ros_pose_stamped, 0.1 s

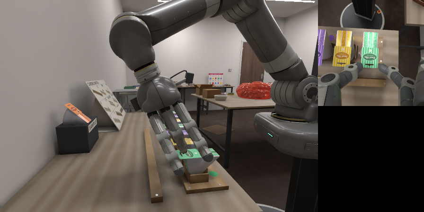R 476 290 902, -39 -13 -91, -31 95 0, 37, tips 0 -31 176, 30 117 163, 0 29 178, -30 124 157. Base. Camera 453 682 1071, 18 -96 -19, -98 -18 -1
pose: {position: {x: 0.4764, y: 0.2897, z: 0.9022}, orientation: {x: 0.155, y: -0.966, z: 0.032, w: 0.205}}
gripper: {position: 0.0367}
thumb: {thumb_x: 0.0000, thumb_y: -0.0312, thumb_z: 0.1758}
index: {index_x: 0.0303, index_y: 0.1173, index_z: 0.1633}
middle: {middle_x: 0.0000, middle_y: 0.0288, middle_z: 0.1783}
ring: {ring_x: -0.0303, ring_y: 0.1244, ring_z: 0.1569}
base: {forward: 0.0000, left: 0.0000, turn_left: 0.000}

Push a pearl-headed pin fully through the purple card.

pose: {position: {x: 0.4766, y: 0.2898, z: 0.9065}, orientation: {x: 0.156, y: -0.966, z: 0.032, w: 0.205}}
gripper: {position: 0.0368}
thumb: {thumb_x: 0.0000, thumb_y: -0.0314, thumb_z: 0.1757}
index: {index_x: 0.0303, index_y: 0.1250, index_z: 0.1568}
middle: {middle_x: 0.0000, middle_y: 0.0287, middle_z: 0.1782}
ring: {ring_x: -0.0303, ring_y: 0.1247, ring_z: 0.1566}
